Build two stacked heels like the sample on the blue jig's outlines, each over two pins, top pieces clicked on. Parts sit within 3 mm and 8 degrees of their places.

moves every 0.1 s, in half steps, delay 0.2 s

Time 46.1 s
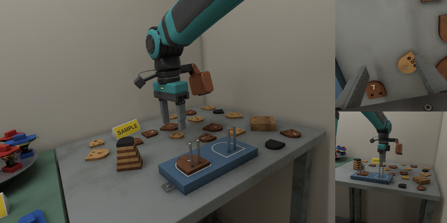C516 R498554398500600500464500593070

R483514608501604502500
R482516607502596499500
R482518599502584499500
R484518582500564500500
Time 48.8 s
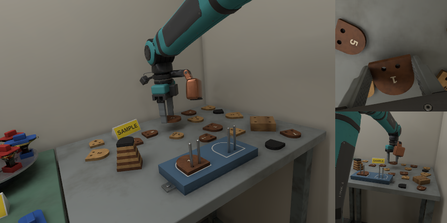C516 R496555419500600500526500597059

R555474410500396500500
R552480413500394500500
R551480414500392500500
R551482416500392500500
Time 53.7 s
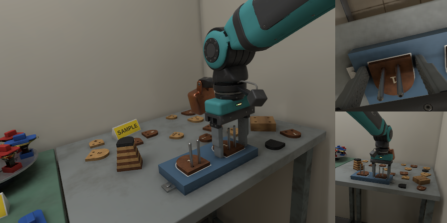C516 R532561360500600500415500448071

R494456506500504500500
R474434524500514500500
R445426549500534500500
R415442573500552500500
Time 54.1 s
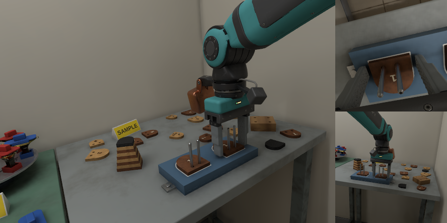C516 R531556361500600500414500450071

R396470588500570500500
R387494589500580500500
R384508583500588500500
R381512574501592502500
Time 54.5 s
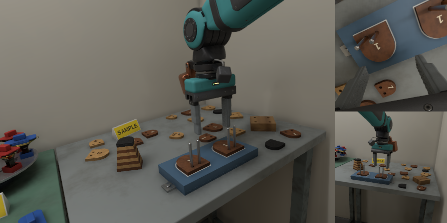C516 R518549372500600500403500475071

R378512564501594502500
R375512552501596502500
R372512542500596500500
R371514531500596500500
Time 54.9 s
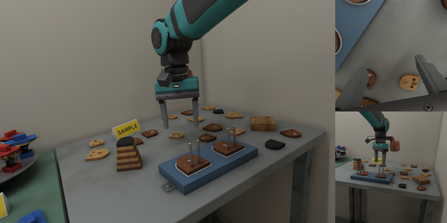C516 R499551384500600500403500525071

R368514522500596500500
R365514509501594502500
R363512497501594502500
R361512486501590502500
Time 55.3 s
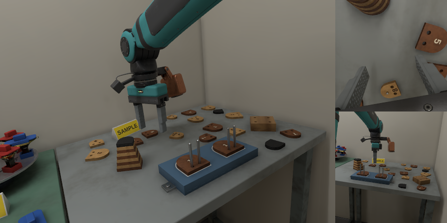C516 R475554389501600500434501575071

R359512478500588500500
R366514474500578500500
R379516472501564502500
R404518476501548502500
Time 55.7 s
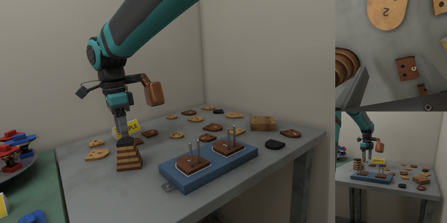C516 R453557387501600500477500597071

R435520482501530502500
R462518489499518503500
hold
hold
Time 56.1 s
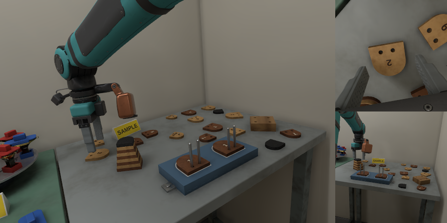C516 R440560384501600501498499600071

R501498497500500500500
hold
hold
R503514498
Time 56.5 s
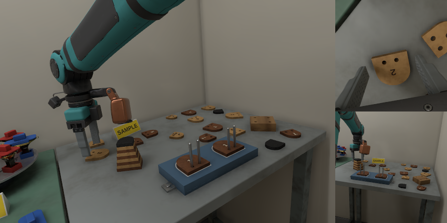C516 R439561383500600500501500600071

R503530498
R503534498
R503524498
R502510499
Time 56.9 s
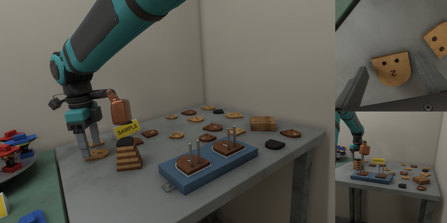C516 R439564383500600500500500600071

R502502499500500500474
hold
hold
hold
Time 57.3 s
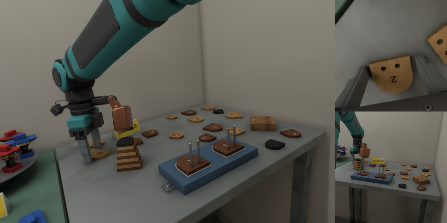C516 R439567383500600500500500600056

R503492496
R504464495
R509430492500496500500
R530392483501484502500
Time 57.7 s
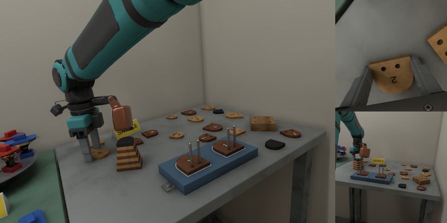C516 R439565383500600500500500600056

R553372472500466500500
R581388457500444500500
R601416443500422500500
R612452437500406500500
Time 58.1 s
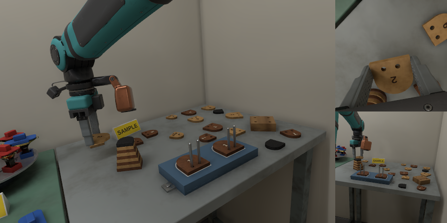C516 R445549380500600500485500599056

R614474438500398500500
R613486439500394500500
R609490441500392500500
R606492440502390499500
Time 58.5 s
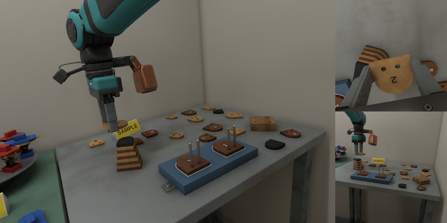C516 R465543369500600500431500573056

R606490440502390499500
R606492440502392499500
R608490439500392500500
R613492439500394500500
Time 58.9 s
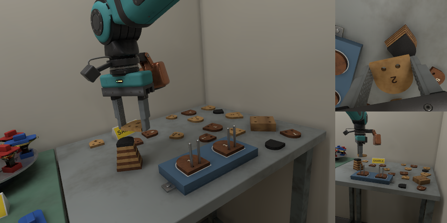C516 R480542361500600500404500528056

R614492438500398500500
R609494441500408500500
R598498445501424497500
R575506458499446498500
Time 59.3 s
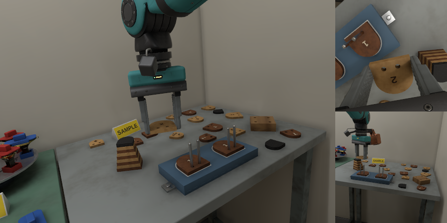C516 R497541352499600500404499472056

R552514471499466498500
R530512483500482500500
hold
hold
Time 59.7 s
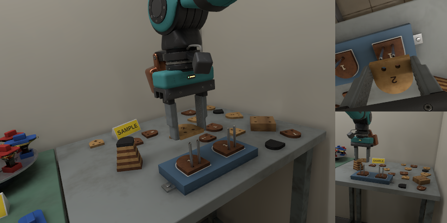C516 R508543347500600500414500449056

hold
hold
R502506499
R502512499
R502516499
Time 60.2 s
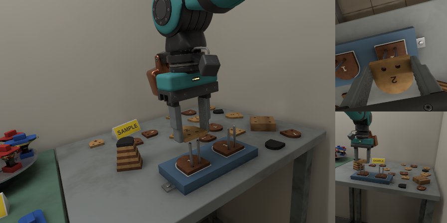C516 R508543346500600500415500448056

R502514499
R501514497
R501518497
R501532497
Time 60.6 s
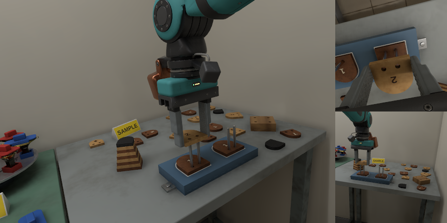C516 R508546346500600500415500448056

R502546499
R502556499
R502558499
R501546497
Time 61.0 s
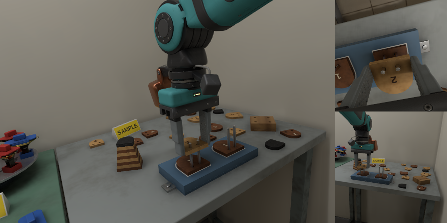C516 R508554346500600500415500448056

R501530497
R501514497
hold
hold
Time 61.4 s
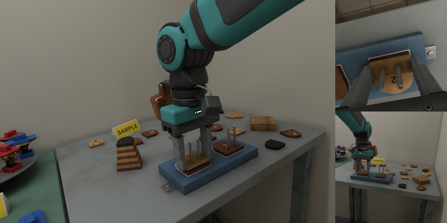C516 R508559346500600500415500448056

R502498499
hold
hold
R502498499500500500515
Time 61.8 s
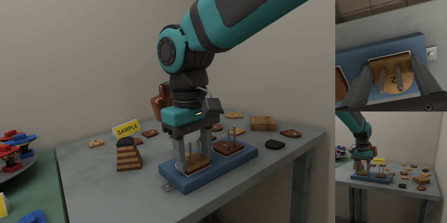C516 R508559346500600500415500448056

hold
hold
hold
R502482499
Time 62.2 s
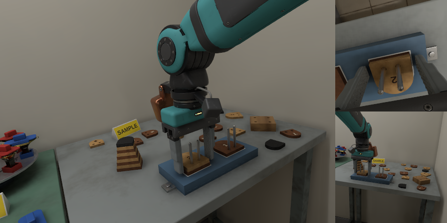C516 R508559346500600500415500448071

R502452499
R507414508500498500500
R516380521500496500500
R532376549497488499500
R550402582494480497500
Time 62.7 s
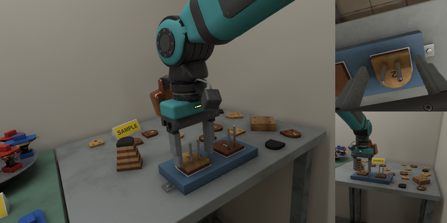C516 R508552347500600500415500447071

R568446609492472493500
R579490628491464491500
R583518635492458491500
R586534637492454491500
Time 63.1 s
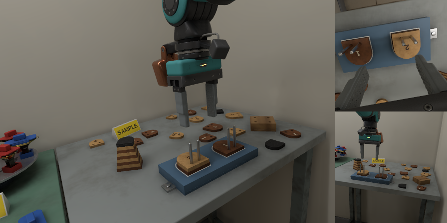C516 R517537362502600497423500436071

R587538639491452489500
R589540638491452489500
R587540639492450486500
R587540639494450485500
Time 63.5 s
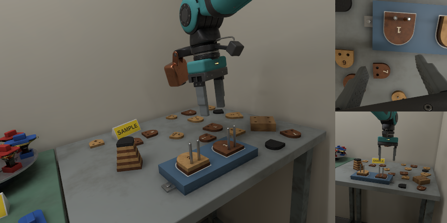C516 R530543384509599493441499419071

R588540641496450484500
R588542641497452486500
R588542641497454486500
R587540639498458488500
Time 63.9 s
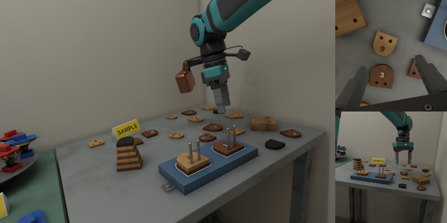C516 R542548404517598493462500408071

R580540630499462489500
R571538614500470491500
R554536589501478493500
R537534562502486495500
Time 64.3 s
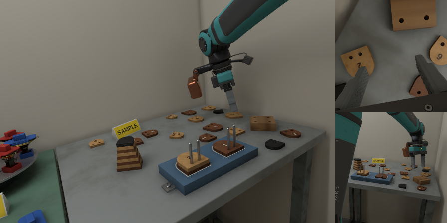C516 R555555426524597496484500401071

R522526536
R512516516501496497500
hold
hold
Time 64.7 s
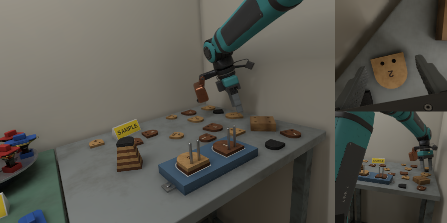C516 R561560436527596498492500400071

hold
hold
hold
R501514497
R501528497
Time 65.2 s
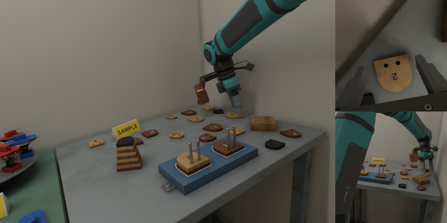C516 R561561436528596498492500400071

R501532497
R502524499
R502512499
R501504497500500500474
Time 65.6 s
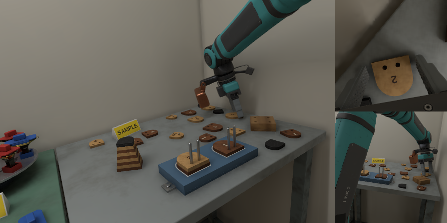C516 R561565436528596498492500400071

R499500498
hold
hold
R501492497
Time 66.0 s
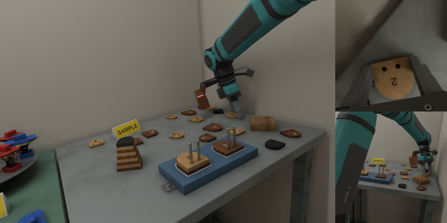C516 R561566436528596498492500400056

R498470488501502502500
R492442473501506502500
R476424433503518501500
R462420395500530500500
R448434362500544500500
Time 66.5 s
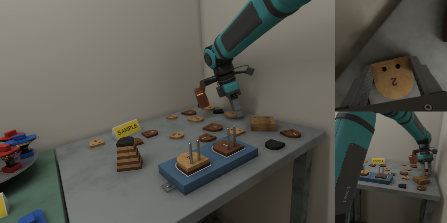C516 R560561434527596498491500400056

R442446347498554501500
R439458342498562501500
R439464339498566501500
R438464337498566501500
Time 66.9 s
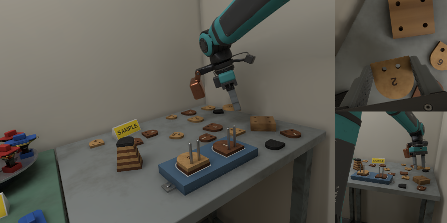C516 R553551413526596492468501405056

R438464337498566501500
R437464338498564501500
R437466343498562501500
R442472356498552501500
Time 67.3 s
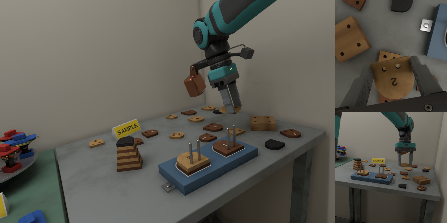C516 R543545388521596483436501423056

R453480375498542501500
R466494407498528501500
R476504438498518501500
R488508466
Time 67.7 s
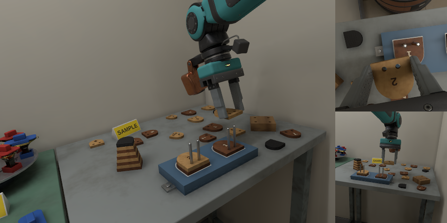C516 R534541366516596478417501444056

hold
hold
hold
hold
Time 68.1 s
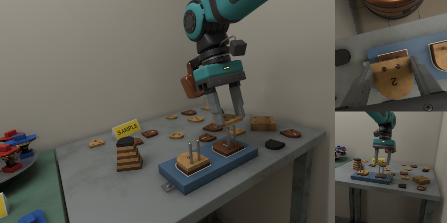C516 R532543360514596476414500448056

R501504497
R503510496
R503514496
R501514497
R502514499
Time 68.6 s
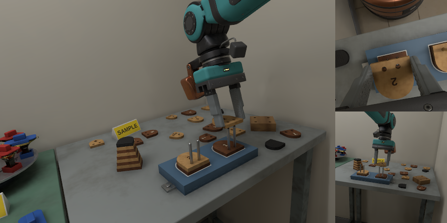C516 R532544360514596476414500448056

R502518499
R502530499
R502544499
R501556497
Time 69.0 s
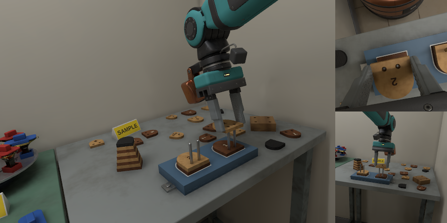C516 R532548360514596476414500448056

R502558499502498499500
R501548497
R502532499
hold
